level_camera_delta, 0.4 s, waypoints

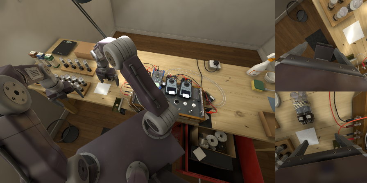R -202 652 457, 0 100 0, 97 0 -23, 110. L -403 604 290, 0 100 0, 85 0 53, 110. Camera 1551, 0 86 51, 100 0 0

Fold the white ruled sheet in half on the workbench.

done
